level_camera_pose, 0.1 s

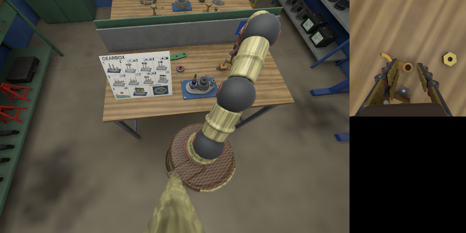R 487 794 772, 22 97 14, 56 0 -83, 42. Camera 842, 0 93 36, 100 0 0
R622699443522597514556500417042

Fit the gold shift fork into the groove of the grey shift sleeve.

R622701443522596515555501417042
